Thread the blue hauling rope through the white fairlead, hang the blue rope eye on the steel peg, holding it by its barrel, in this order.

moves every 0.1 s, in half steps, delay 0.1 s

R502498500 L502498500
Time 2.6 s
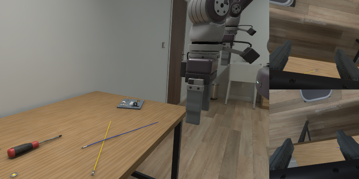C514 R606523466501600500448500414094e659421467 L538542353500600501448501414094e582433370

B502501496
R502500502 B507505487
B514509475
B521514463
B528518451
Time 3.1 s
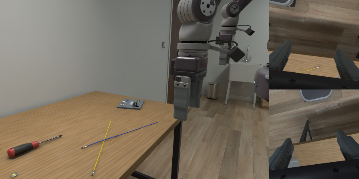C514 R604522469500600500444500417094e657421467 L531542359500600501444501417094e576433373

B534521441
B539523434
B542524428
B544525425
B545526423
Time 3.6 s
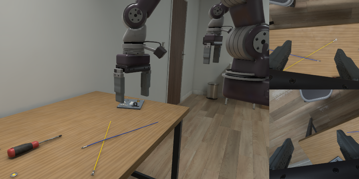C514 R594523481501600500426501433094e646421467 L496542392500600501426501433094e546433393

B544526423
B542525426
B539523432
B535521440
B529518450
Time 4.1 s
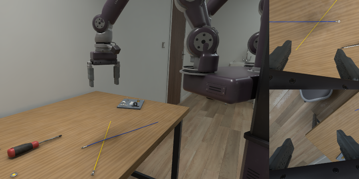C514 R587523499501600499411500455094e633421470 L469542439501600500411501455094e517433427

B523514460
B516510472
B508506485
L505496497
hold
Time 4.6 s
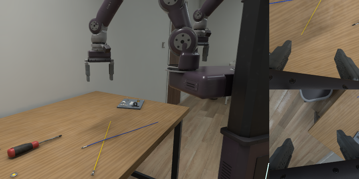C514 R585523507501600499406500465094e627421473 L462542460501600500406501465094e507433445

hold
hold
hold
L500508488500508500494
L500518469500518500481
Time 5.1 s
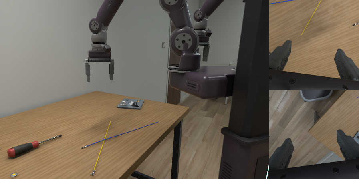C514 R585523506501600499406500465094e627421473 L462542460501600500406501466094e507433445

L500532447500534500500
L497542430500548500483
L495552418500558502500
L493558409500564502483
L494562405498568502500
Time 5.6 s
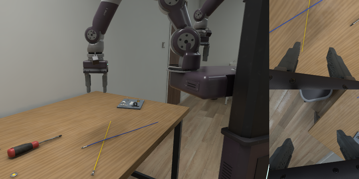C514 R585523506501600499406500465094e627421473 L461554442501600501400501506044e500438439

L496564405498568502489
L497566410498568502500
L500572414498568502500
L509580441500564502500
L520582471500552502500
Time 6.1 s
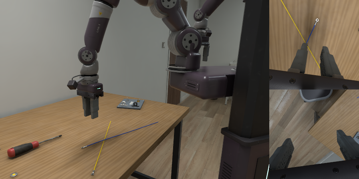C514 R586523506500600499406500465094e627421473 L460573419501600501423500564030e489450424

L523568494497530504500
L519548508497512504500
L513524509
L506506503
hold
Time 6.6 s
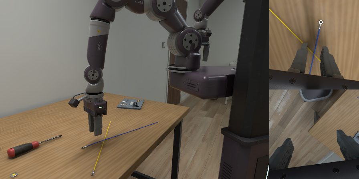C514 R586523506501600499406500465094e627421473 L464587418500600500437500578030e483462421

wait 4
L502496502
hold
hold
hold
L505512507500500500492
